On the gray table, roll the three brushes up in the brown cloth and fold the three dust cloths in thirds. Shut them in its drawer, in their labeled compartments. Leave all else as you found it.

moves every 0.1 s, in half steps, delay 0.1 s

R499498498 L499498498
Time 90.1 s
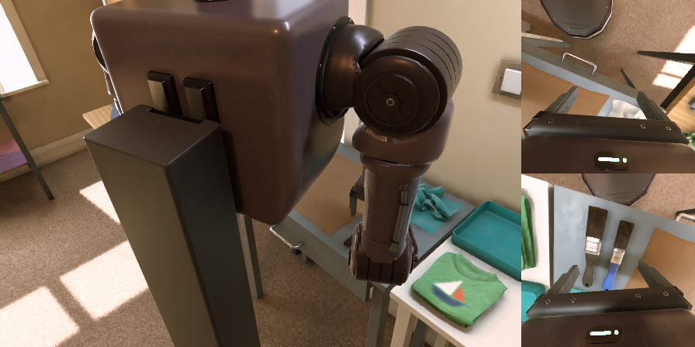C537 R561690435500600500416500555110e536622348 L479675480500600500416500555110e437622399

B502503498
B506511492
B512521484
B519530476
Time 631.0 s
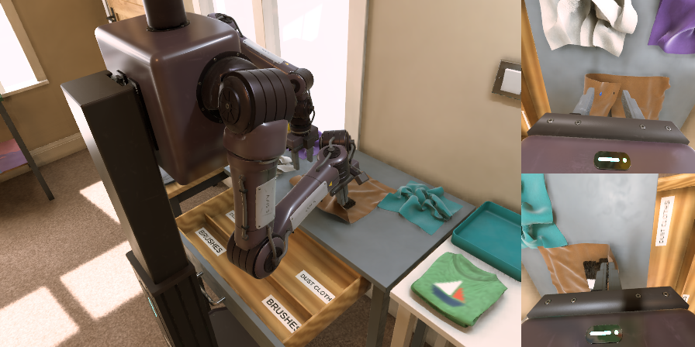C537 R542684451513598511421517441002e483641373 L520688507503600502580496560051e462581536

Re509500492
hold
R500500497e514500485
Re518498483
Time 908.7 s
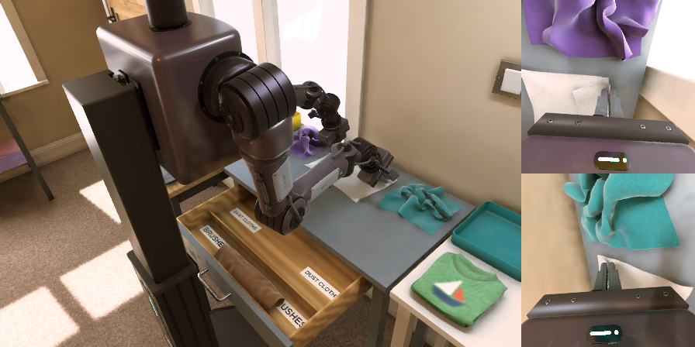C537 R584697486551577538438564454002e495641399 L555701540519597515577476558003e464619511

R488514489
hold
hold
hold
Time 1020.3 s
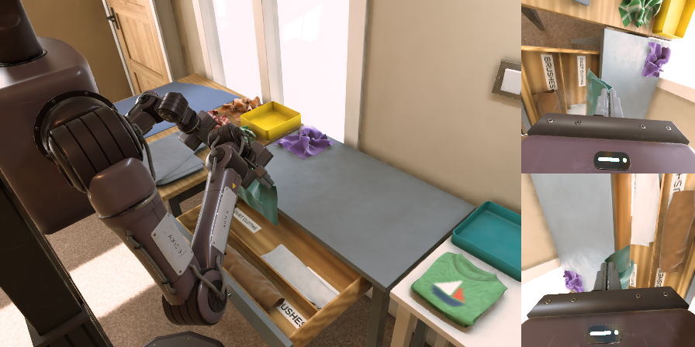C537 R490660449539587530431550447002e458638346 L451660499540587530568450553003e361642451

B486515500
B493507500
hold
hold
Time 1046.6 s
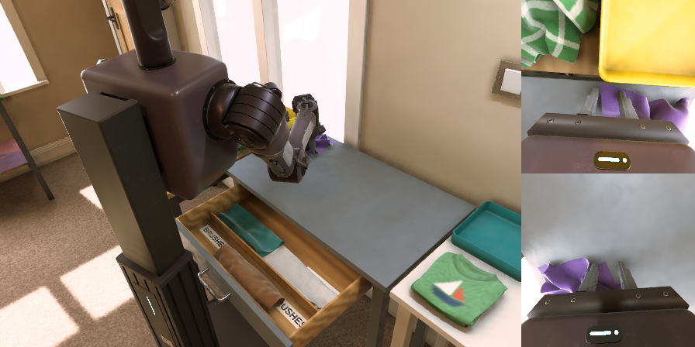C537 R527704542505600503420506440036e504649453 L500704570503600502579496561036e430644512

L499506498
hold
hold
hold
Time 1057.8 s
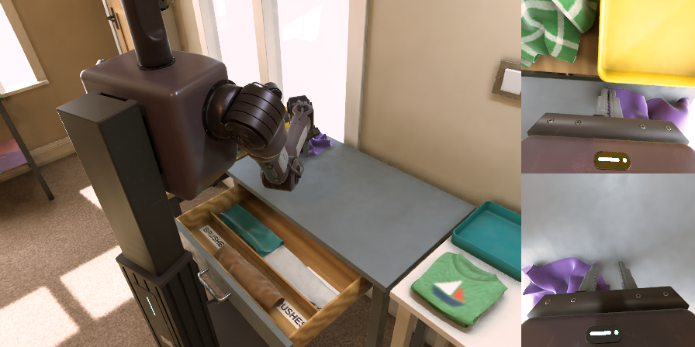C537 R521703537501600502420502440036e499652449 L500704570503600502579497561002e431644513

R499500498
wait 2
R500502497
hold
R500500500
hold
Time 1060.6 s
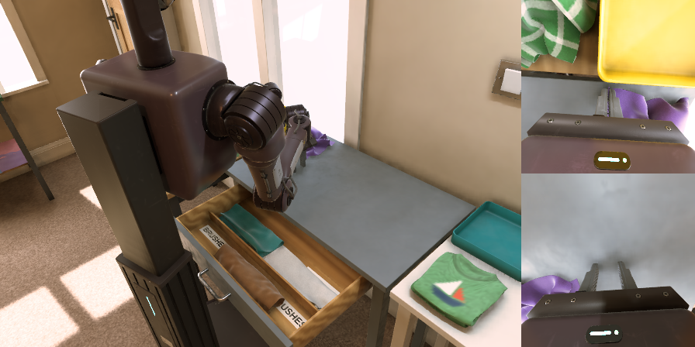C537 R516704524501600502420502440035e493659437 L500704570503600502579497561002e431643513

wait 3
R499500498
hold
hold
R501494502e507500500
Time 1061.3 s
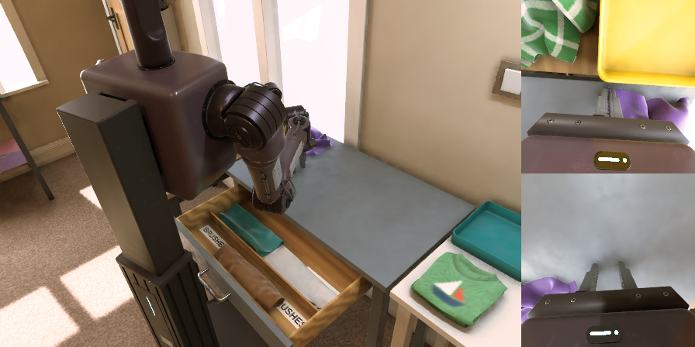C537 R516704522501600502420502440036e492659436 L500704570503600502579497561002e431643513

R502490503e509498503
R502486506499500498500e507496510
R501484509
R503488518
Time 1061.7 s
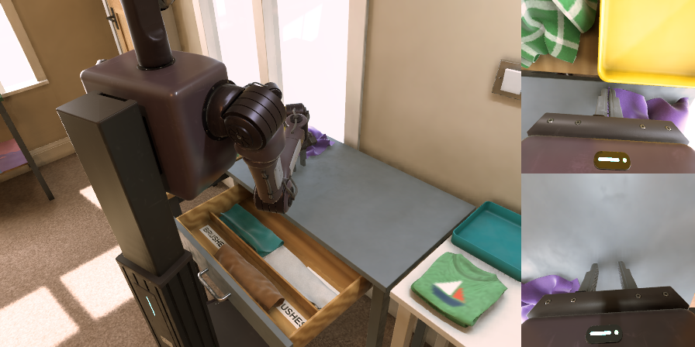C537 R517702524502600501420502440036e494659437 L500704570503600502579497561002e431644513

R504494527
R504496531
R506496530
R506496530
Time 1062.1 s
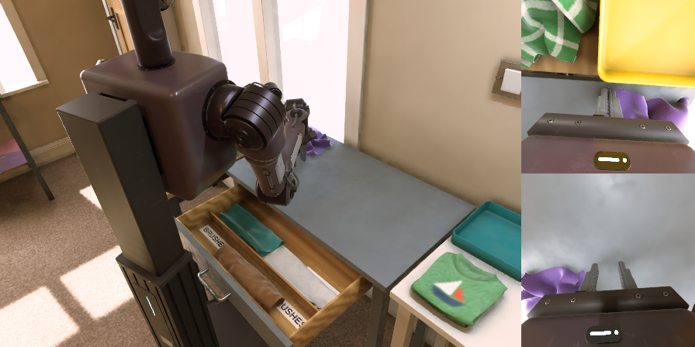C537 R518701529502600501420502440036e495657441 L500704570503600502579497561002e431644513

R506498530
R506498530
R507498527
R509502523
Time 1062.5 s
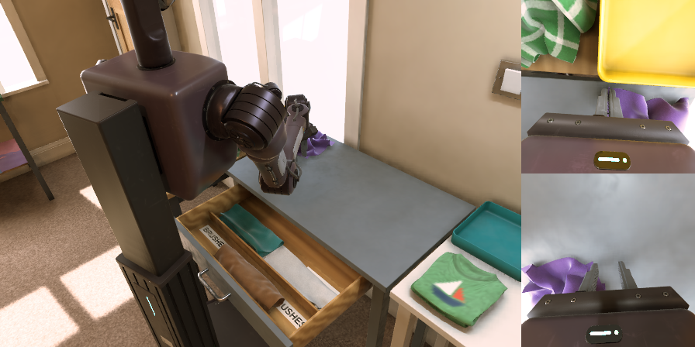C537 R519701537502600501420502440036e498653449 L500704570503600502579497561002e431644513

R510508515
R507512507
R504514502500500500500
hold
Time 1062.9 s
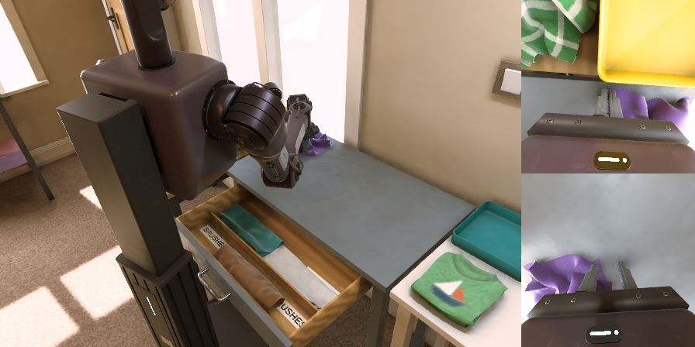C537 R521703539502600500420501440036e500651451 L500704570503600502579497561002e431644513

hold
R499500498
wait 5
R500502497
R500504497
R499506498
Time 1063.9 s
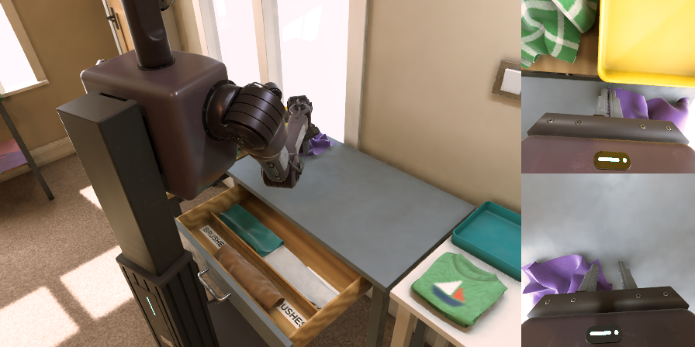C537 R521704539502600501420502440036e500651451 L500704570503600502579497561002e431644513

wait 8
R499504496
R497504492
R495506486
R493506483
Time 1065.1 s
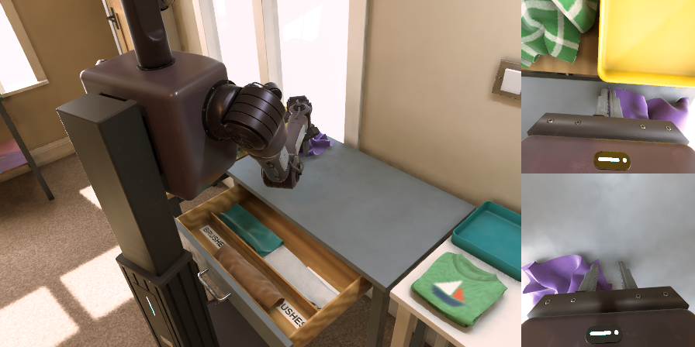C537 R521704539502600501420502440036e500651450 L500704570503600502579497561002e431644513

R492504481
R492506481
R495506482
R495506482
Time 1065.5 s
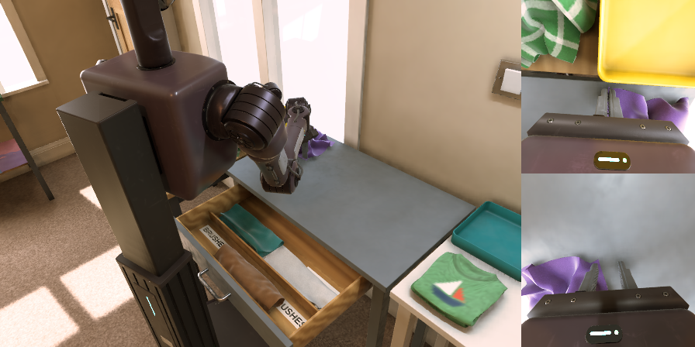C537 R520704536502600501420503440036e498654447 L500704570503600502579497561002e431644513

R493506483
R493506483
R494506480
R494506480
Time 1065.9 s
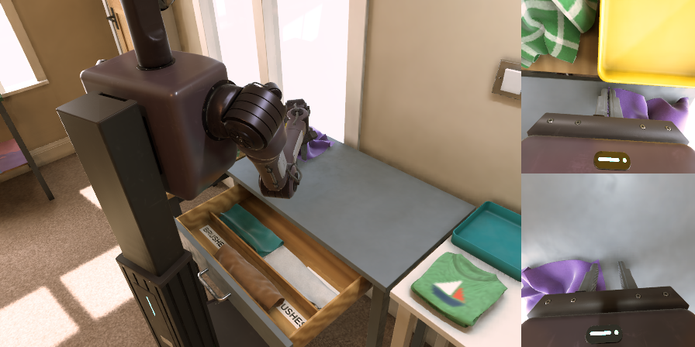C537 R518704533502600501420503440036e497655445 L500704570503600502579497561002e431644513

R495506482
R493506483
R492504481
R494504480
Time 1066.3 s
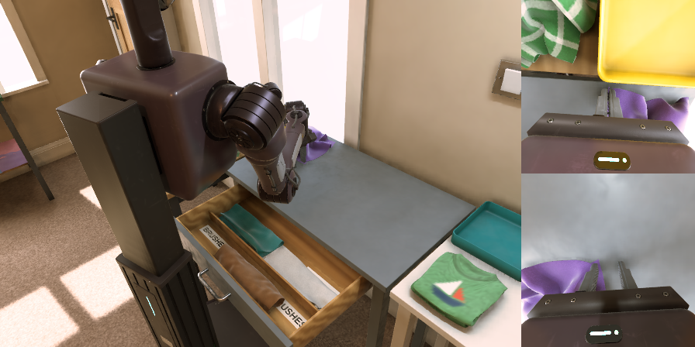C537 R517704530502600501420503440036e496657442 L500704570503600502579497561002e431644513

R495506482
R494506485
R493504483
R494504480
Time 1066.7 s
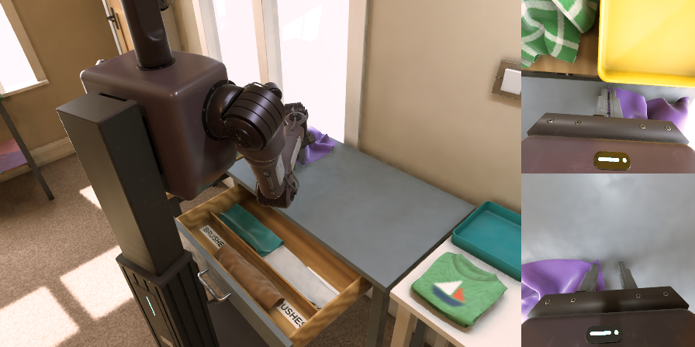C537 R516704527502600501420503440036e495658439 L500704570503600502579497561002e431644513

R493504483
hold
hold
hold
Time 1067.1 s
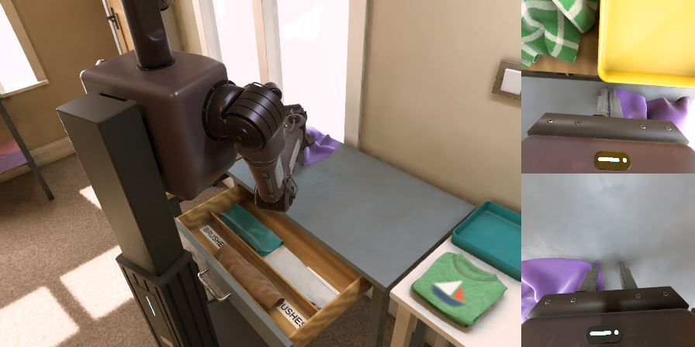C537 R515704525502600501420502440036e494659437 L500704570503600502579497561002e431644513

R499500498500500500500
hold
R499500498498500501500
hold
R499498498500500503504
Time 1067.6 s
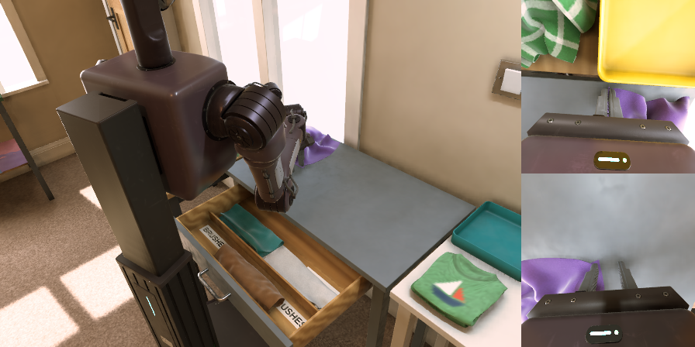C537 R515704525502600501420502440036e494659437 L500704570503600502579497561002e431644513

R499490498
R500484497
R504484502498500501500
R506486505e508494511
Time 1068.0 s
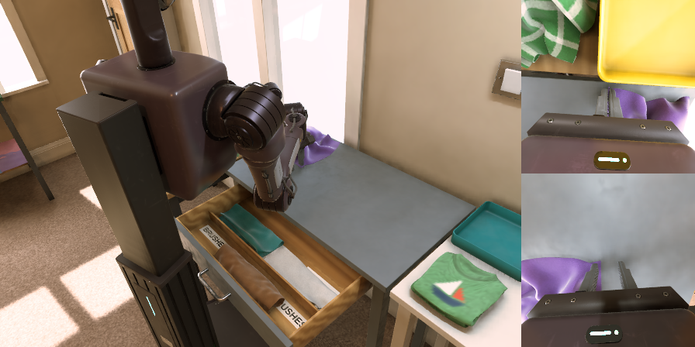C537 R515702524501600500420501440040e493659438 L500704570503600502579497561002e431644513

R507486507e510494510
R509488506e507494514
R514492510e508492519
R517498515500500503500e512490521
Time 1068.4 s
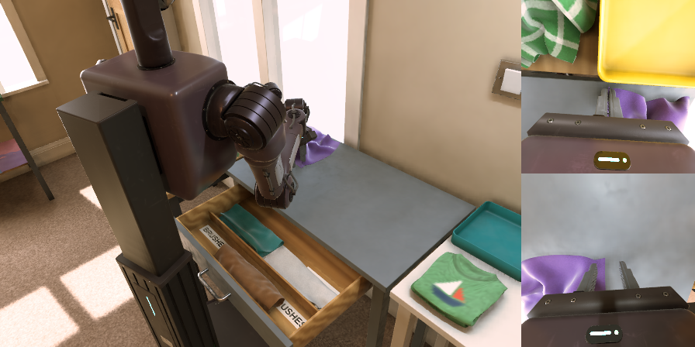C537 R517699526500600500420500440040e495657440 L500704570503600502579497561002e431644513

R520502515
R520500515
R519500513
R515500511
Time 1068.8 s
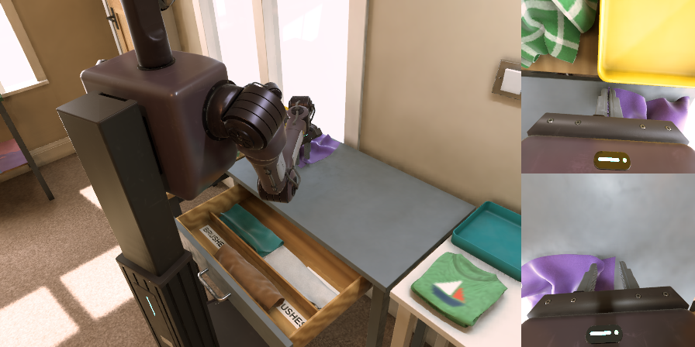C537 R521699529499600499420499440040e497656443 L500704570503600502579497561002e431644513

R509500506
hold
R499500498
hold
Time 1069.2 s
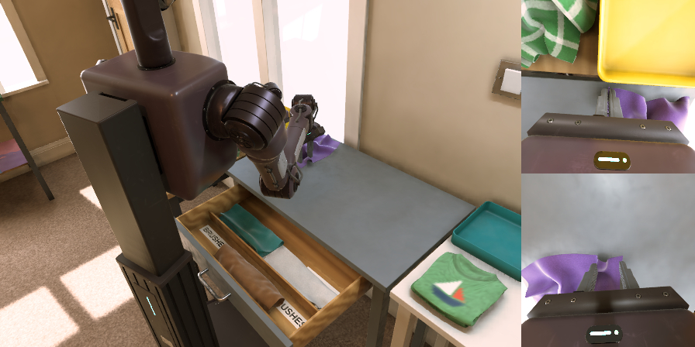C537 R523699531499600500420499440040e498655445 L500704570503600502579497561002e431644513

hold
R498498497500500497496
R495498493
R495498493502500499500
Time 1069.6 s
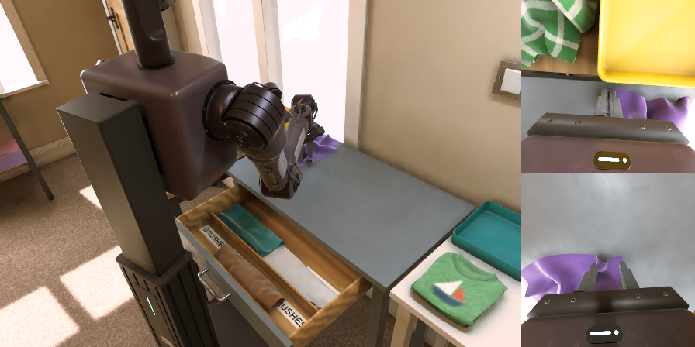C537 R523699531500600500420500440040e498655444 L500704570503600502579497561002e431644513

R495498493503500498500
R494498492502500496496
R494498492502500496500
R495498493502500496497
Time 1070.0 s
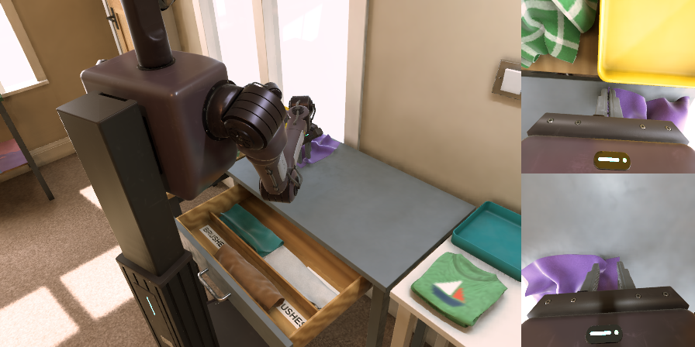C537 R522699530502600501420502440032e498656442 L500704570503600502579497561002e431644513

R497498492
R497502492502500499500
R495504493502500499500
R497504495
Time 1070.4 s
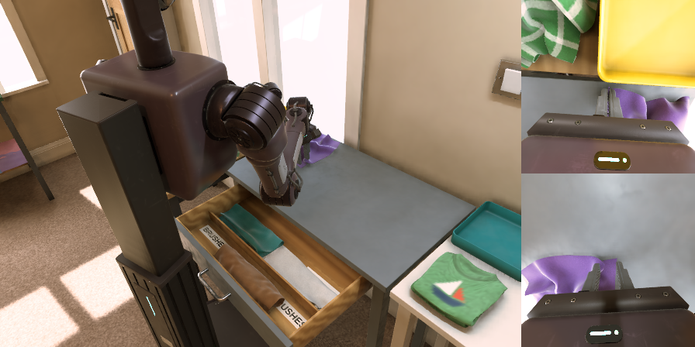C537 R521699528504600503420505440029e497657440 L500704570503600502579497561002e431644513

R497502495502500499500
R498504497
R499508498
R499508498
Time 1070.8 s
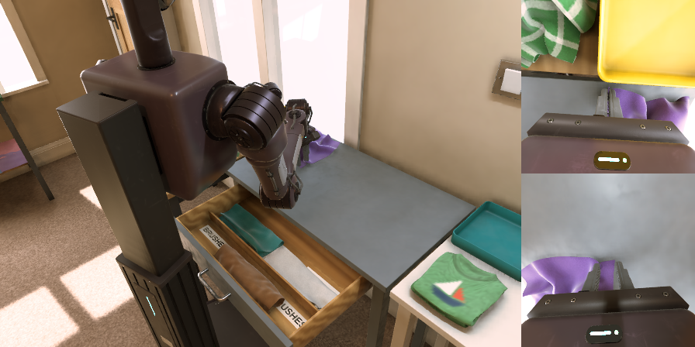C537 R521700527505600504420506440029e497658438 L500704570503600502579497561002e431644513

R499508498
R499508498
R499506498
hold
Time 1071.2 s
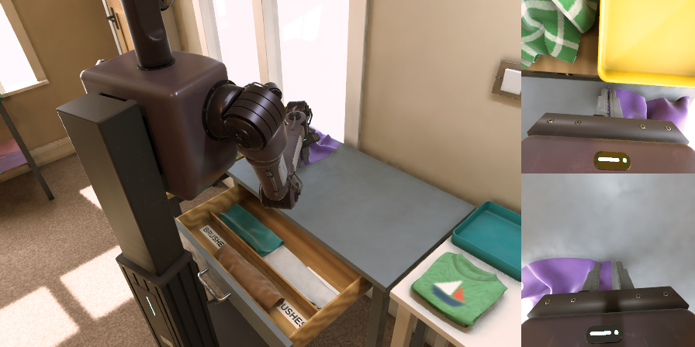C537 R521702527505600503420506440029e497658438 L500704570503600502579497561002e431644513

R500500500
hold
hold
R500494500
R501492502498500501500
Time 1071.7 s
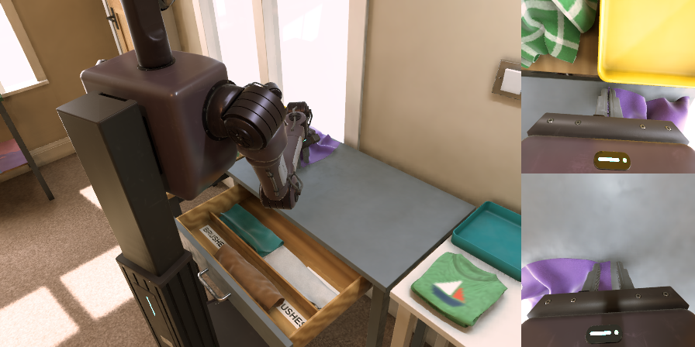C537 R521703527505600503420506440029e497658438 L500704570503600502579497561002e431644513

R503494505497500502500
R506496505
R509498506499500503500
R509500506500500503500
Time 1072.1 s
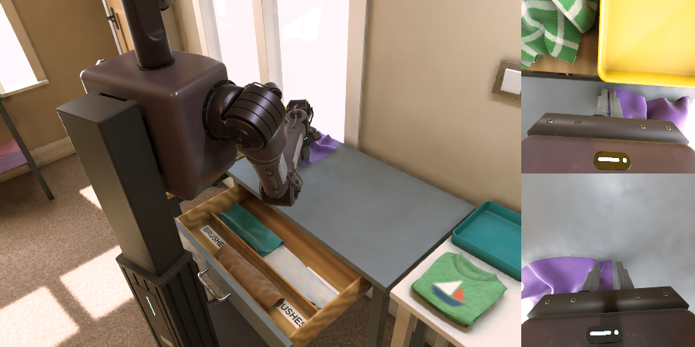C537 R522701529504600502420504439029e498657440 L500704570503600502579497561002e431644513

R506498505498500501500
R506498505497500502500
R507498507
R506500505500500503500
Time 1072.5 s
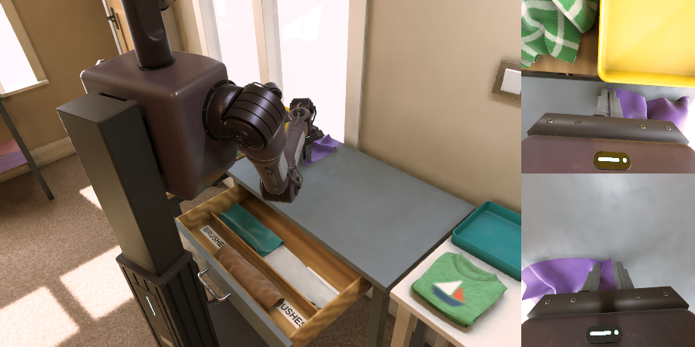C537 R523701530502600501420502440029e498656443 L500704570503600502579497561002e431644513

R504504502
R503508500
R502508499
R499502498
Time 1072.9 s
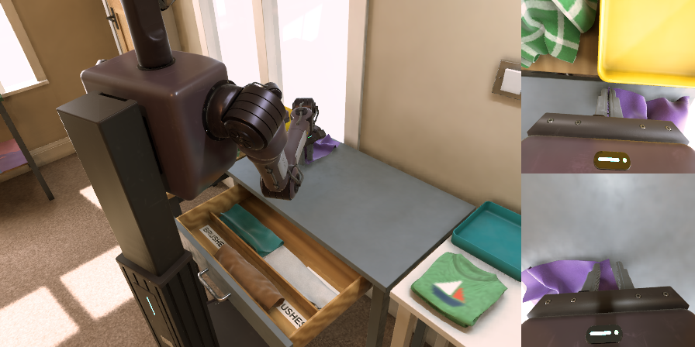C537 R524703531500600500420500439029e498655444 L500704570503600502579497561002e431644513

hold
hold
hold
R500500500
R500502500
